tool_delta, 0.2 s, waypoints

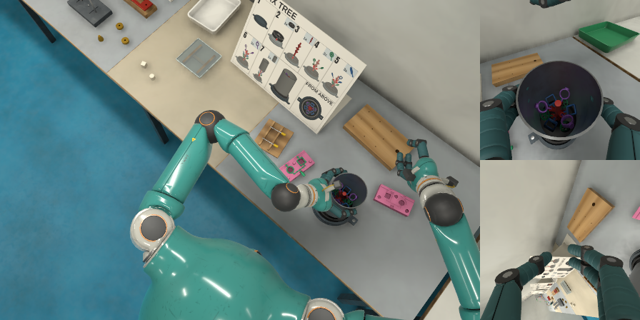R 435 962 351, 3 61 79, -15 79 -60, 24, tips 0 -21 145, 12 20 146, -12 21 147. L 289 1065 263, 79 58 19, 22 1 -98, 95, tips 0 56 146, 12 -56 147, -12 -56 148. Base. Camera 1236, -1 95 32, 100 1 0

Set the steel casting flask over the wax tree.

R500500500t500500500i500500500m500500500 L497498501500500500485t500479500i500517500m500516500
